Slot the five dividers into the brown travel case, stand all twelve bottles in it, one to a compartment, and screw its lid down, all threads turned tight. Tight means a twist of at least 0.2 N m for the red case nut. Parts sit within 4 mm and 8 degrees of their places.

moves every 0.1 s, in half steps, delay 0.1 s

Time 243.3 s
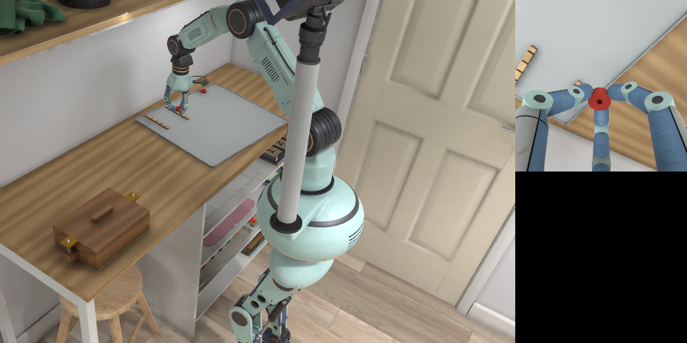C537 R461744655500600500463500407019t500481646i515508645m485509646e515630608

R461498376500452500500
R459500376498452499500
R458502378498452499500
R460500378498452499500
R461500376498454499500
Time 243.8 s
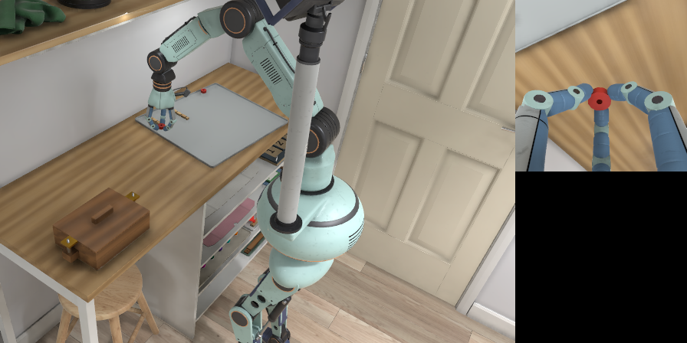C537 R450744621500600501509501400019t500481646i515508645m485509646e510624592

R459500376497454501500
R460500378497452501500
R461500376498452499500
R461502376500452500500
R459502376499452502500
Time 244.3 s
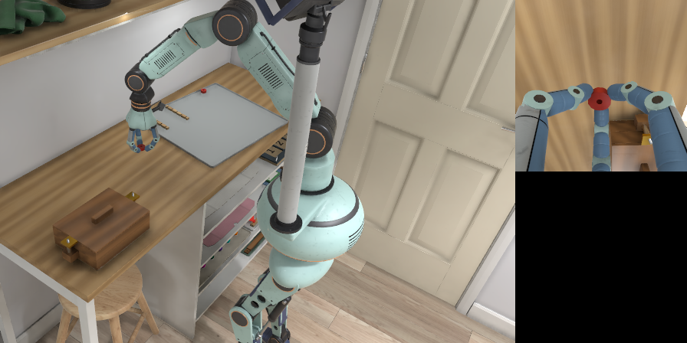C537 R440744587500600501552501414019t500481646i515508645m486509646e505624576

R459500376497452501500
R461500376498454499500
R461500376498454499500
R458500378497452501500
R458500378499452502500
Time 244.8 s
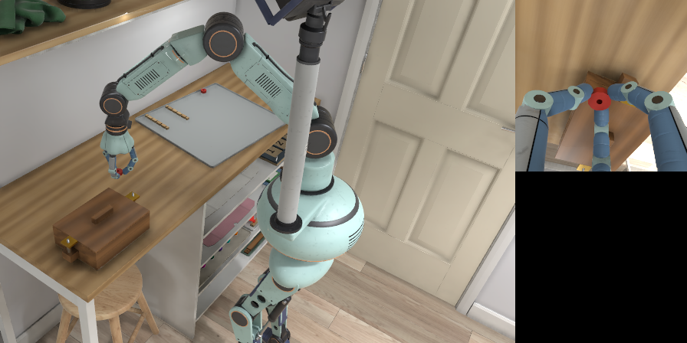C537 R429744552500600500584500446019t500481646i515508645m485509646e498629559

R461500376500452500500
R461500376498454499500
R461500376497454501500i485494493m514490492
R460500378499452502500
R460500378499452502500
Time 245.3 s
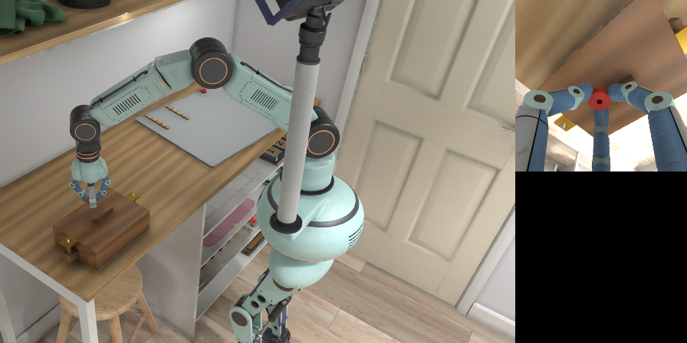C537 R418744518500600501599500489019t500481646i514509645m485509646e492642542

R466502391497458501500
R472504410497466501500
R480510439500476500500
R488516463500486500500
R493512485
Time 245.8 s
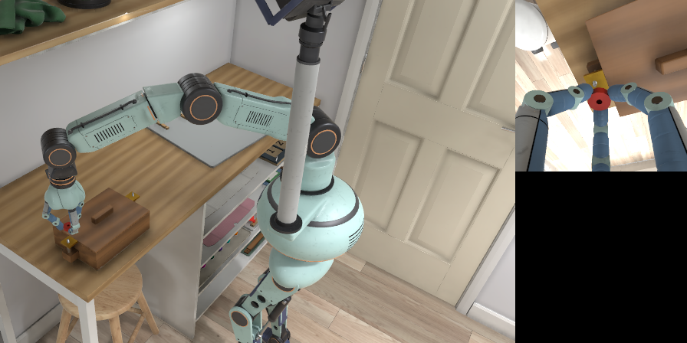C537 R411746497500600501598499518019t500481646i514509645m485508646e487658530

hold
R500500500497500501500
hold
Ri486492493m515491491
hold
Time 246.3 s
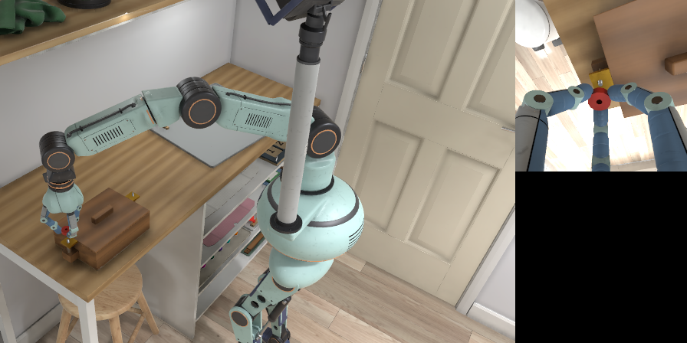C537 R411746496500600499598500518019t500481646i514509645m485508646e487658530

R500504500
R499510502
R499512502
R500512500
R500512500
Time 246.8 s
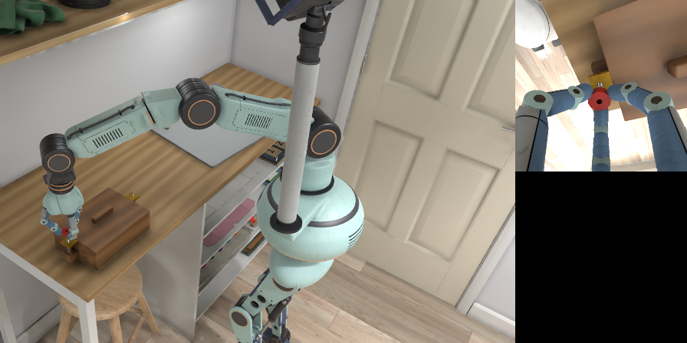C537 R411749496500600499598500518019t500481646i514508646m485509646e487659530

R500510500
R500510500
R500510500
R500510500
R500508500
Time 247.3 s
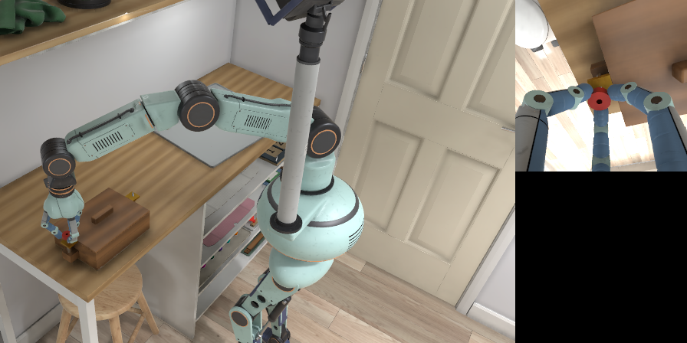C537 R411752496500600499598500518019t500481646i514508646m485509646e486661530

R500508500
R500506500
R500504500
R500504500
R500504500
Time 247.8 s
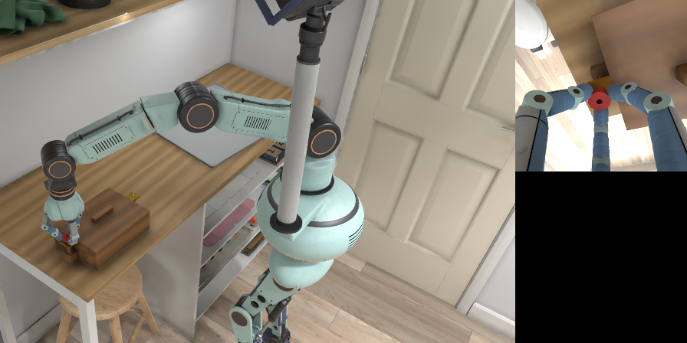C537 R411753496500600499598500518019t500481646i514508646m485509646e486662529

R500504500
R500504500
hold
R500502500
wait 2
R500502500500546500500t500512495i484491491m516490491
R501502498500594500500t500513494i483491490m517490490
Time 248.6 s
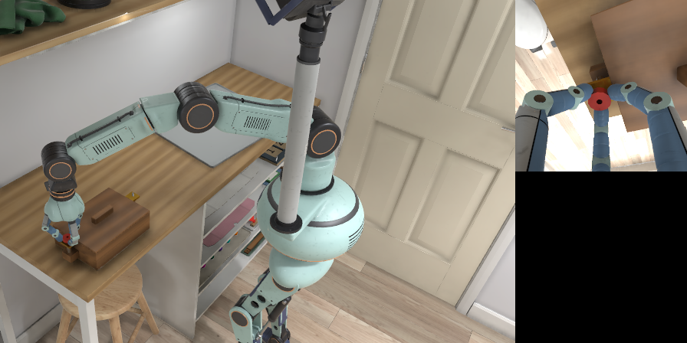C537 R411754496500600499599500513019t500481646i515508646m485509646e486662529

R501502498500608500500
R501502498500610500500m517489490
R501502498500610500500
R501502498500612500500
R499502497500610500500
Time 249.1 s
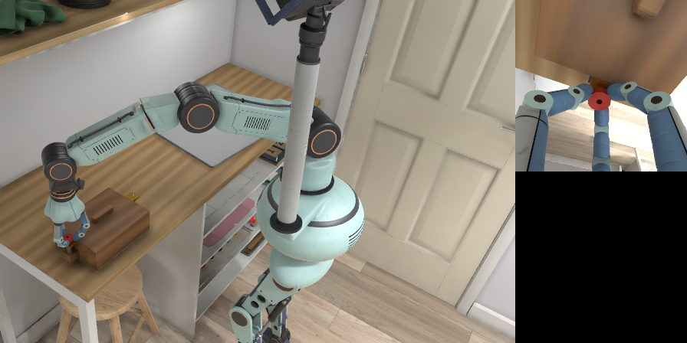C537 R411754496499600500562500422019t500481646i514508645m486509645e486662529

R499502497500610500500
R499502497500610500500
R499502497500610500500
R499502497500610500500
R498502499500610500500
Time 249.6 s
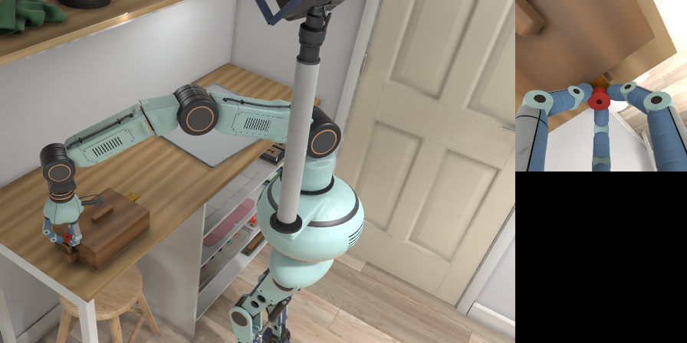C537 R411754496500600501463501407019t500481646i514508645m486509645e486664528

R500502500499610502500
R500502500499610502500
R498502499498610499500
R498502499498610499500
R500502500500610500500
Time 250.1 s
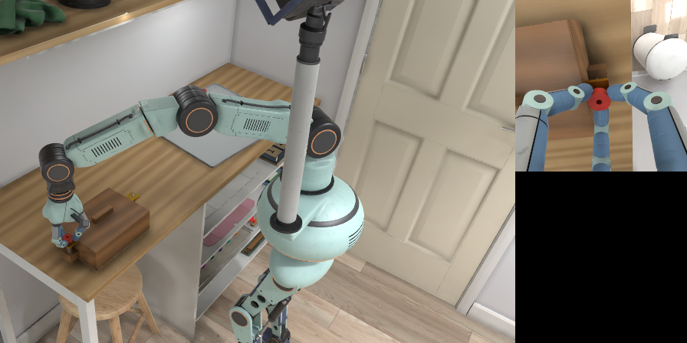C537 R410754496501600501401501486019t500481646i514508645m485509646e486665529

R500502500500610500500
R500502500500610500500
R500502500499610502500
R500502500499612502500
R500502500500612500500i483492490m517488489
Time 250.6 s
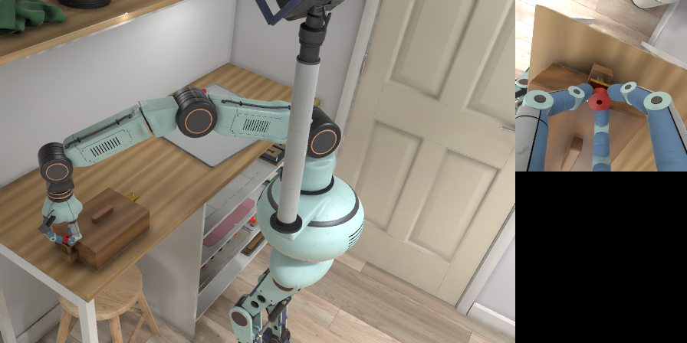C537 R410754496501600500439500579019t500481646i514508645m485509646e486664529

R500502500500610500500
R500502500499610502500
R500502500499612502500
R501502498500610500500t500510496i487493493m513491493
R501502498500610500500t500503499i495498498m504497498
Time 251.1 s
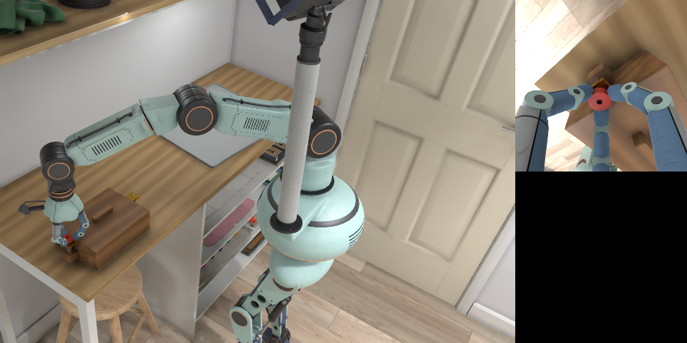C537 R410754497500600500538500592019t500481646i514509645m485509646e486663529

R501502498500602500500t500499500i501500500m499500500
R500502500500564500500t500497500i502501500m497501500
R500502500t500496500i503502500m496501500
Rm497501500
Rt500499500
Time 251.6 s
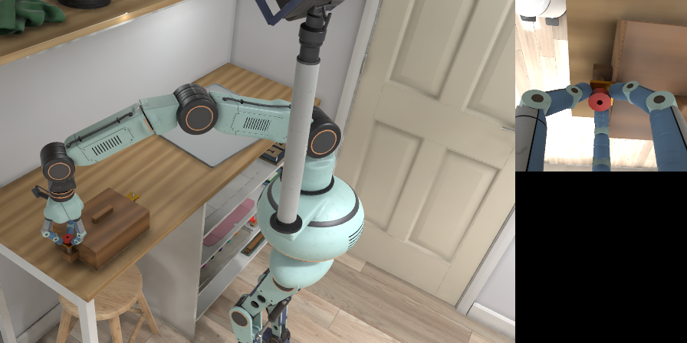C537 R411754496501600500583500555026t500478646i517510646m482511646e486663529

R500500500500492500500t500499500i503502500m498501500
R500500500500454500500m498501500
R500500500500412500500t500498501i503501501m498501501
R499498497500392500500m498501501
R499498497500388500500
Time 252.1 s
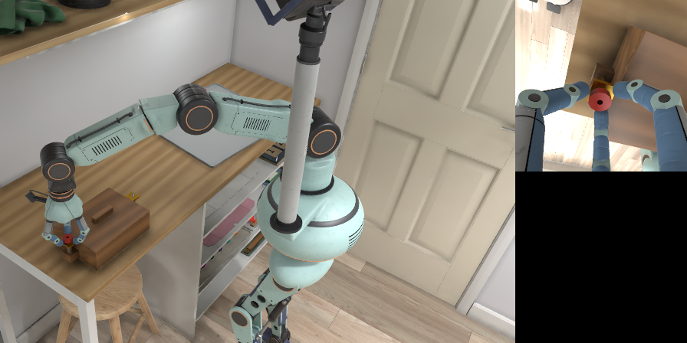C537 R411754496501600500551500586032t500476646i521512646m480512646e486663529

R500498500500388500500
R500498500500390500500
R500498500500390500500
R501498498500390500500
R501500498500388500500
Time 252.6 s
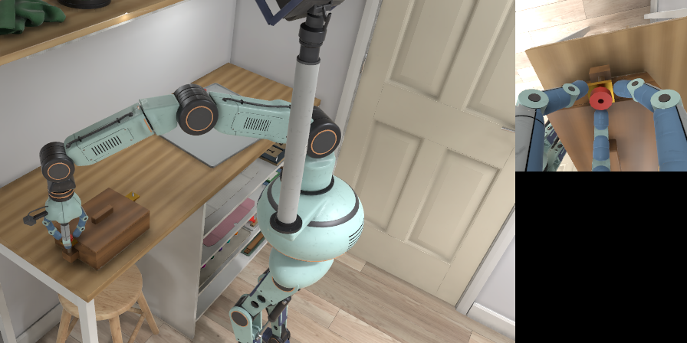C537 R410754496500600500441500581034t500475647i522512647m479512647e486663529

R500500500500388500500
R500500500500390500500
R500500500500388500500
R500500500500388500500
R500500500500388500500
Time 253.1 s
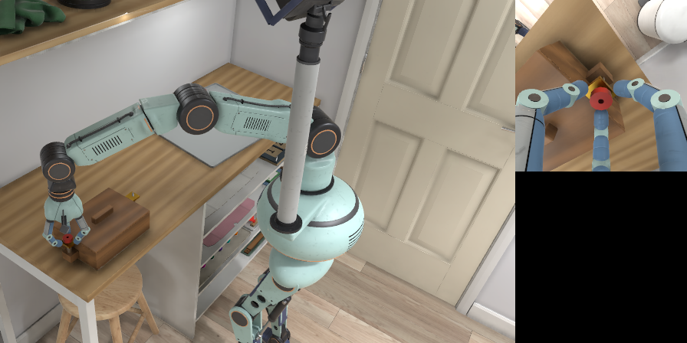C537 R410754496500600500400500498034t500475647i522512647m479512647e486662529

R500500500500390500500
R500500500501390498500
R500500500503390499500
R500500500500388500500
R500500500500388500500
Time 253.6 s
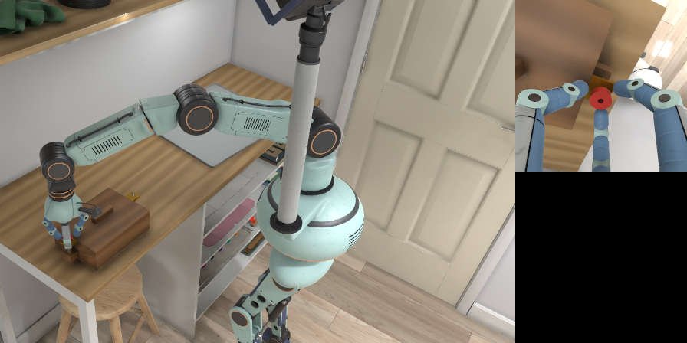C537 R410754496500600500452500412034t500475647i522512647m479512647e486663529

R500500500500388500500
R500500500500388500500
R500500500500390500500
R500500500500388500500
R500500500500390500500
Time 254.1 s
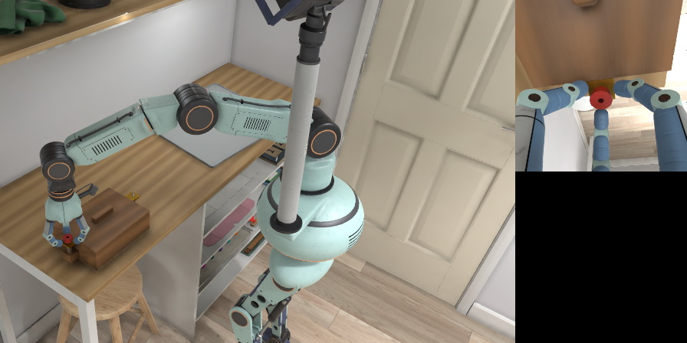C537 R410754496500600500553500415034t500475647i522512647m479512647e486663529

R500500500502388501500
R500500500502388501500t500506500i495498500m505497500
R500500500500388500500
R500500500500396500500t500506500i495497500
R500500500500436500500t500505500i495497500m505497500
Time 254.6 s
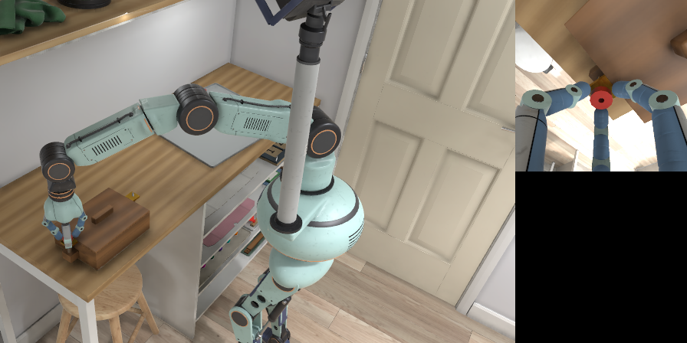C537 R410754496500600500600500505025t500480647i518511647m482510647e486663529

R500500500500486500500t500502499i497498499m503498499
R500500500500544500500t500507496i491495495m509495495
R500500500500590500500t500512494i486492491m515492491
R500500500500608500500t500514493i483491490m517490490
R500500500500612500500t500514493i482491490m517490490
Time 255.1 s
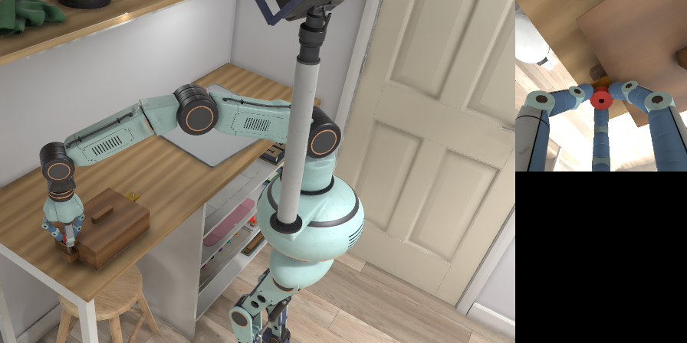C537 R410754496500600500598500478020t500482646i516508646m485509646e486663529

R500498500500612500500t500514493i482491490
R502498501500610500500
R502498501499610502500
R501498498499612502500
R501498498500612500500
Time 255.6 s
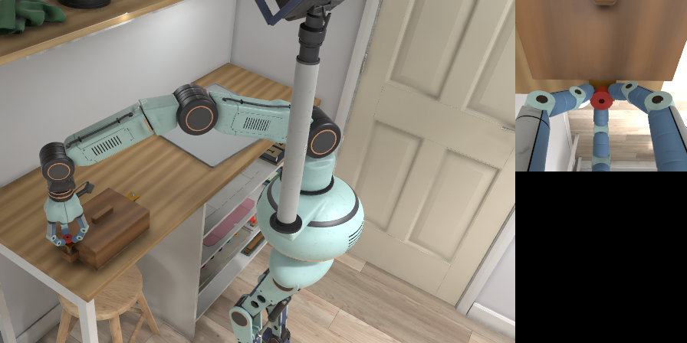C537 R410754496500600500519500402019t500482646i516509646m485508646e486663529

R501498498500612500500
R501498498500612500500
R501498498498612499500
R501498498497612501500
R501498498499612502500
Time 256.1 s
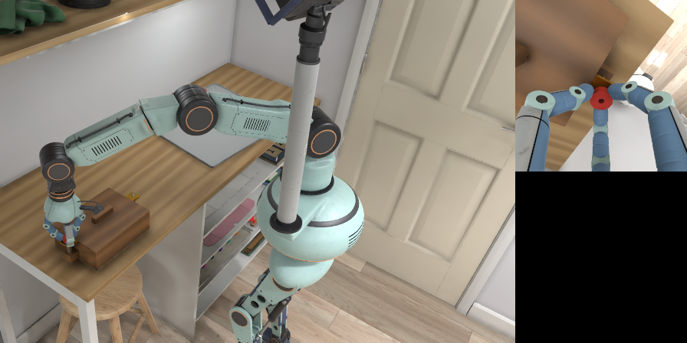C537 R410754496500600500431500428019t500482646i516509646m485508646e486663529

R501498498500612500500
R501498498500612500500
R499498497500612500500
R499498497499612502500
R500498500499612502500
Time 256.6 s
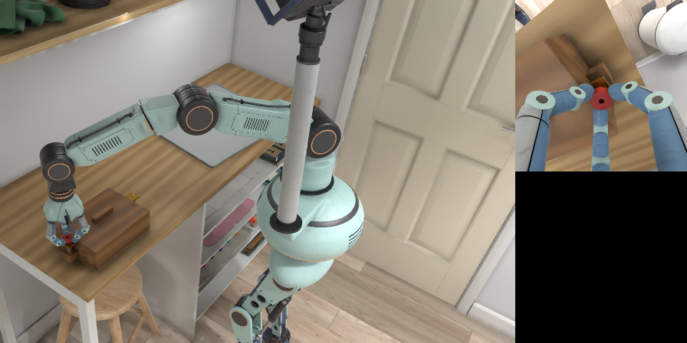C537 R411754496500600500403500525019t500482646i515509646m485508646e486663529

R500498500499612502500
R498498499500612500500
R498498499500612500500
R500498500499610502500
R500498500499612502500
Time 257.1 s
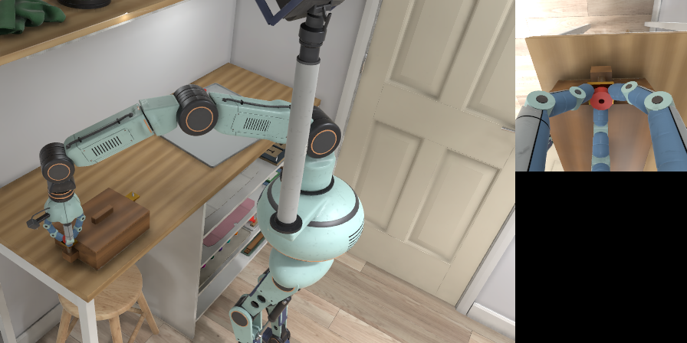C537 R411754496500600500475500597019t500482646i515509646m485508646e486663529

R500500500500612500500
R500498500500612500500t500510495i487493493m513493493
R500498500500612500500t500504499i495497498m505498498
R500500500500602500500t500499500i501501500m499500500
R500500500500564500500t500497500i502502500m497501500
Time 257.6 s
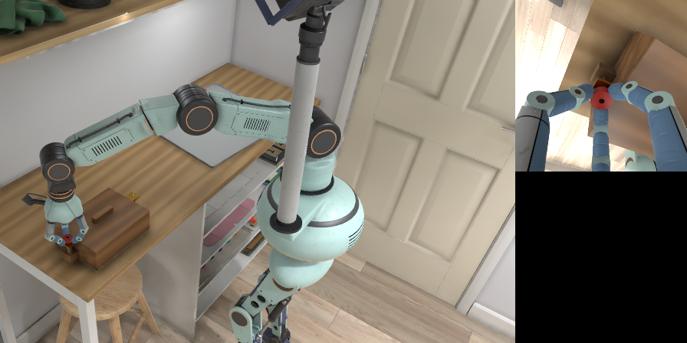C537 R410754496500600500572500570020t500482646i516509646m485509646e486663529

Rt500495500i504503500m496502500
Rt500494500i504503500m494503500
R500500500500500500500t500496500m496503500
hold
R500500500500492500500
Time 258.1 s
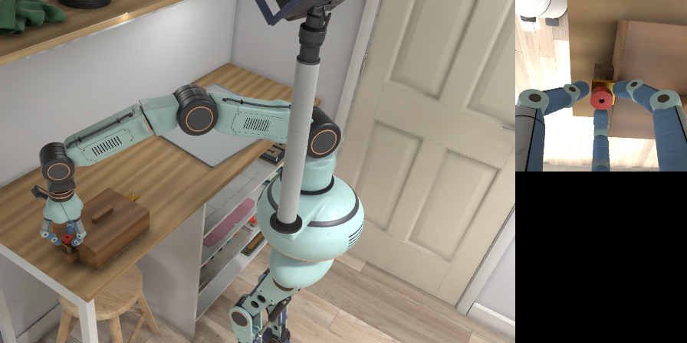C537 R410754496500600500584500555033t500475646i521512646m479512646e486663529

R500500500500452500500
R500500500500410500500
R500500500500392500500
R500500500500388500500
R500500500500388500500
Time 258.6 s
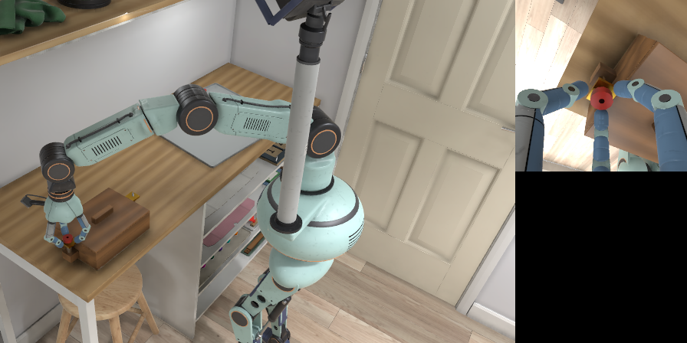C537 R410754496500600500531500595034t500475646i521512647m479513646e486663529

R500500500500390500500
R500500500500388500500
R500500500500390500500
R500500500500388500500
R500500500500390500500
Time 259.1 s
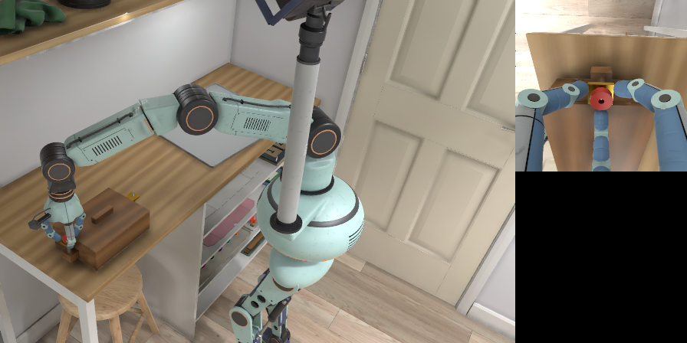C537 R410754496500600500432500574034t500475646i521512647m479513646e486663529

R500500500500390500500
R499500502500388500500
R499498502501388498500
R500498500501388498500
R501500498500388500500
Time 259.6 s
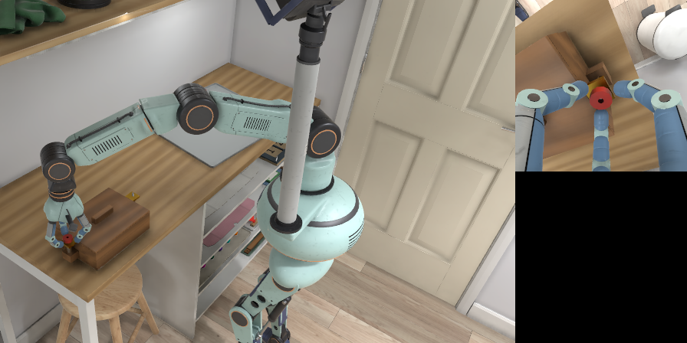C537 R410754496500600500403500477034t500475646i521512647m479513646e486663529

R500502500500388500500
R500500500502390501500
R500500500502390501500
R500500500500388500500
R500500500500388500500
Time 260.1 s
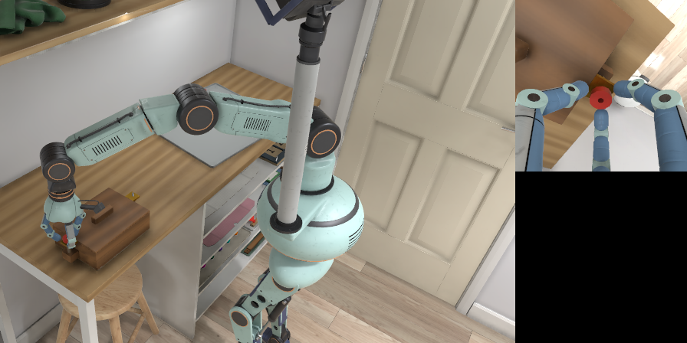C537 R410754496500600500473500404034t500475646i521512647m479513646e486663529

R500500500500390500500
R500500500500388500500
R500500500500388500500
R500500500502388501500
R500500500502390501500
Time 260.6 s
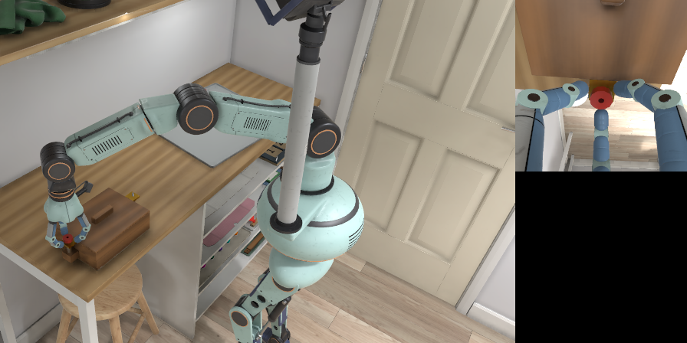C537 R410754496500600500570500429034t500475646i521512647m479513646e486663529

R500500500500388500500t500505500i496498500m504497500
R500500500500388500500t500509500m508495500
R500500500500396500500t500504500i496498500m504498500
R500500500500436500500t500504500i496497500m504498500
R500500500500484500500t500499500i496497500m500501500
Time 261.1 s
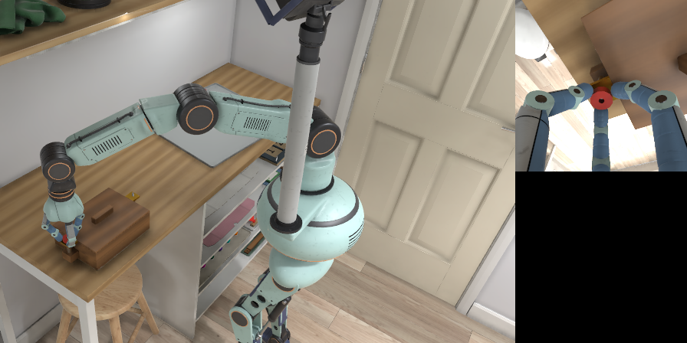C537 R410754496500600500598500520024t500481646i518511647m483510647e486663529

R500500500500544500500t500501500i499499500m501499500
R500500500500590500500t500506497i493496496m508495496
R500500500500608500500t500512495i486492492m515491492
R500500500500612500500t500515493i481490489m519489489
R500500500500612500500
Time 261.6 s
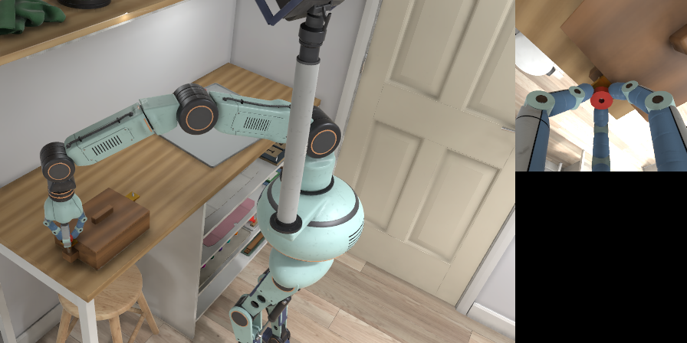C537 R410754496500600500591500459020t500482646i516509646m485509646e486663529

R502500501500612500500m517491490
R502498501500612500500
R502498501500610500500
R503500499500612500500
R501500498500612500500
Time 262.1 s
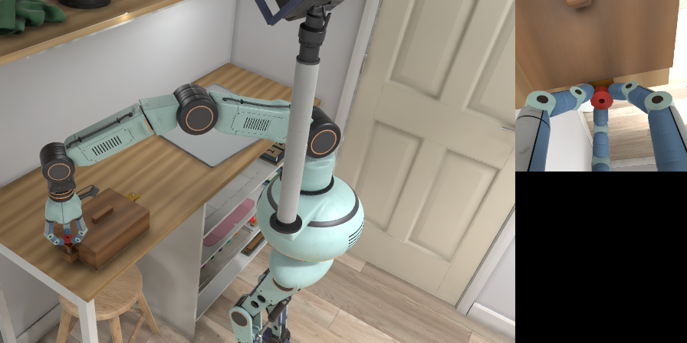C537 R410754496500600500509500400019t500483646i516509646m485508646e486663529

R501498498498612499500
R501498498497612501500
R501500498500610500500
R501500498500610500500
R501500498500612500500
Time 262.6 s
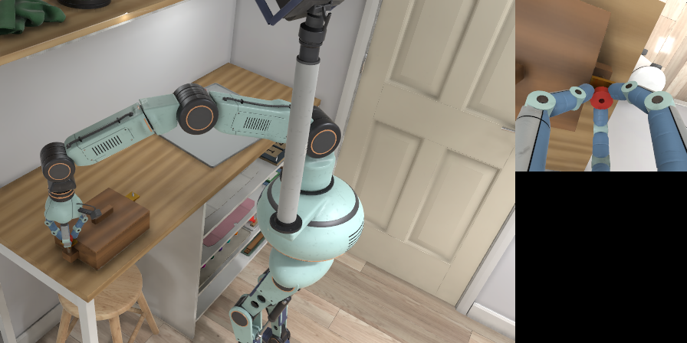C537 R410754496500600500417500444019t500483646i516509646m485508646e486663529

R501498498499612502500
R499498497499612502500
R499500497500610500500t500514493i483490490m518493491
R499500497500612500500
R498498499499612502500
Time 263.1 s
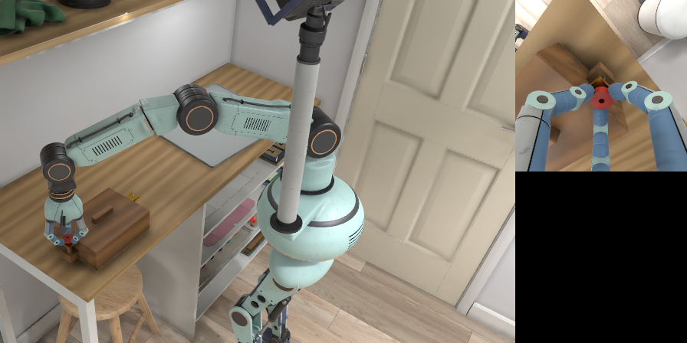C537 R411754496501600501410500544019t500483646i516509646m485508646e486663529

R498498499499612502500
R498500499499612502500
R498500499499610502500
R498498499500612500500
R497498501500612500500
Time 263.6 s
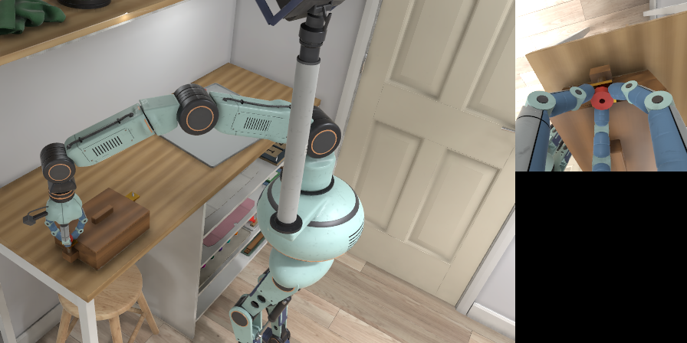C537 R411754496500600500495500600019t500483646i516508646m486509646e486663529

R499500502499612502500t500510495i486493493m513493493
R499500502499612502500t500504499i495497498m505497498
R499500502500604500500t500499500i501501500m499501500
R499500502500564500500t500497500i503502500m497502500
R500500500500522500500t500495500i504503500m496503500
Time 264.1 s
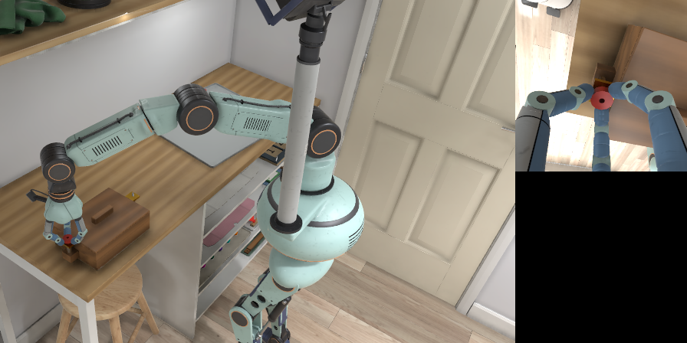C537 R410754496500600500581500559022t500481647i518509647m484510647e486663529

Rt500494500i504503500m494503500
hold
R500500500500492500500t500498500m497501500
R500500500500452500500
R500500500500410500500i500501500m500499500
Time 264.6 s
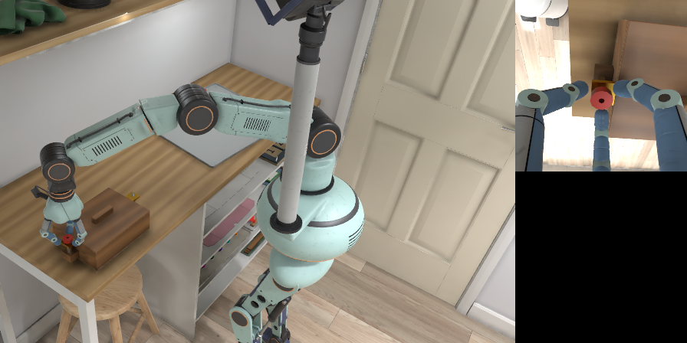C537 R410754496500600500579500561034t500475646i522512646m478513646e486663529

R500500500500392500500
R500500500500390500500
R500500500500388500500
R500500500500388500500
R500500500500388500500
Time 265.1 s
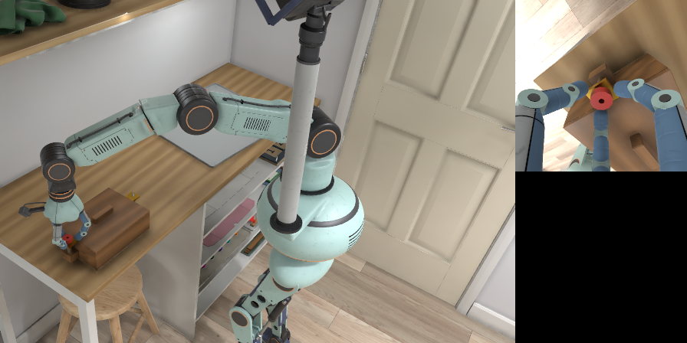C537 R410754496500600500489500599034t500475646i522513646m478512646e486663529

R500500500500390500500
R500500500500388500500
R500500500500388500500
R500500500503388499500
R500500500503390499500
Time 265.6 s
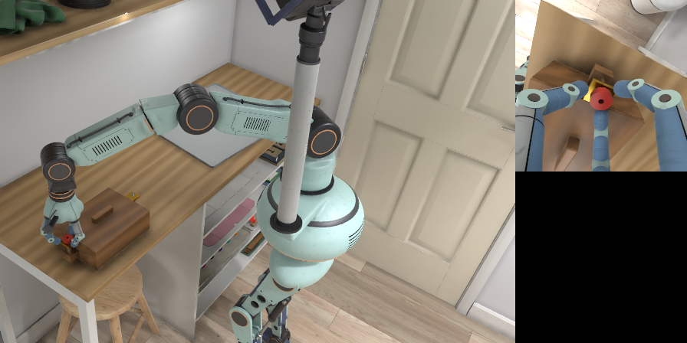C537 R410754496500600500408500540034t500475646i522513646m478512646e486663529

R500500500500388500500
R500500500500388500500
R500500500500390500500
R500500500501388498500
R500500500501388498500
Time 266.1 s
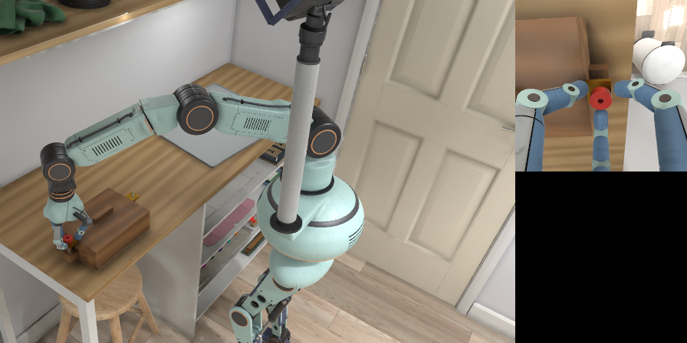C537 R410754496500600500420500439034t500475646i522513646m478512646e486663529

R500500500500388500500
R500500500500388500500
R500500500500390500500
R500500500500388500500
R500500500500388500500
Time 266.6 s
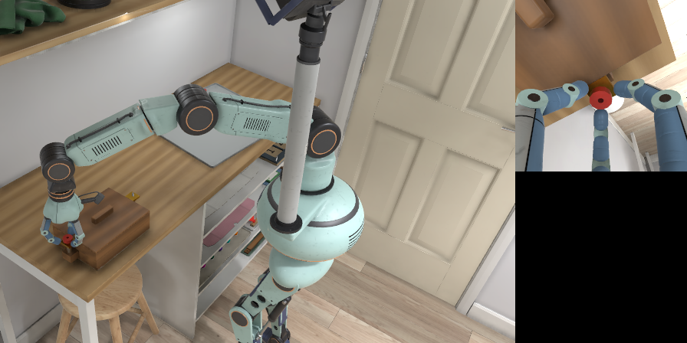C537 R410754496500600500514500401034t500475646i522513646m478512646e486663529

R500500500500388500500
R500500500502388501500
R500500500502388501500
R500500500500388500500t500505500i496498500m504498500
R500500500500390500500
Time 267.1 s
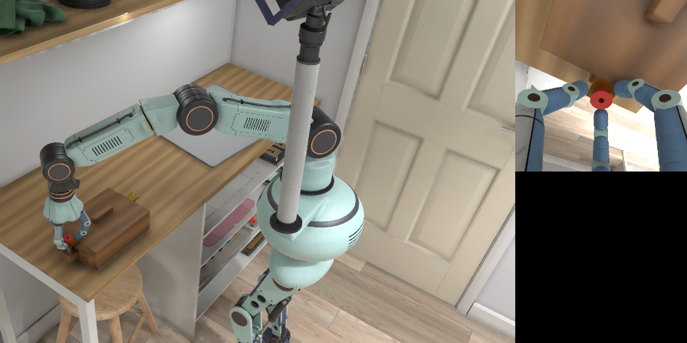C537 R410754496500600500593500464034t500475646i521513646m478512646e486663529

R500500500500396500500t500505500i496497500m504498500
R500500500500436500500t500505500i496497500m504498500
R500500500500484500500t500505500i496497500m504498500
R500500500500542500500t500501500i500499500m504498500
R500500500500590500500t500505497i493496496m507496496
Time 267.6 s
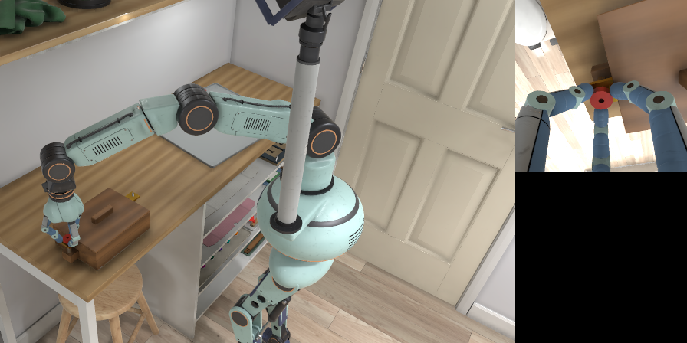C537 R410754496500600500598500517022t500482647i517510647m483510647e486663529

R500500500500608500500t500511494i485493492m513491492
R500500500500610500500t500516492i480490489m517488489
R502500501500612500500t500515493m516489490
R502498501500612500500t500514493
R502498501500612500500i483491490
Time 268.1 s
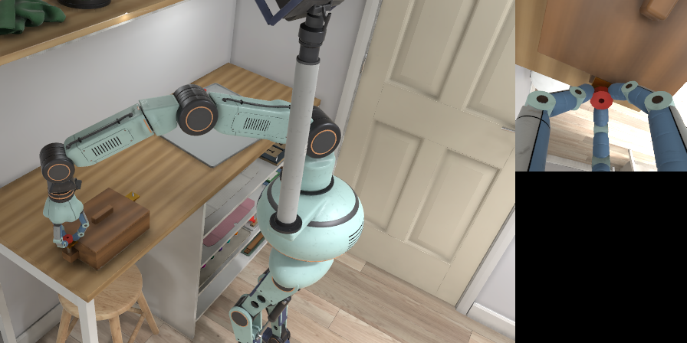C537 R410754496500600500566500425019t500483646i515509646m485508646e486663529

R500498500500612500500m517491490
R500498500499612502500
R502498501499612502500
R502498501500612500500
R501498498498612499500
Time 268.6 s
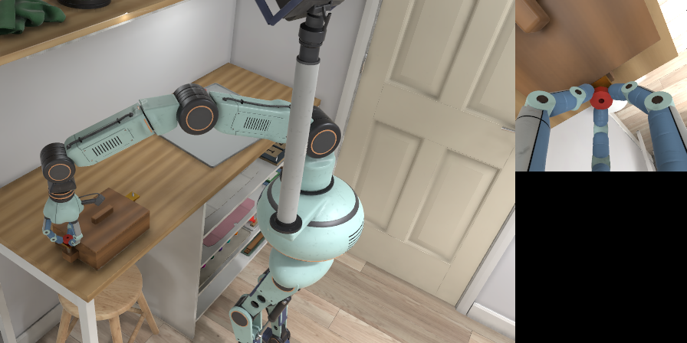C537 R410754496500600500467500406019t500483646i515509646m485508646e486663529

R501498498498610499500
R501498498500610500500
R501498498500612500500
R501498498499612502500
R500498500499612502500
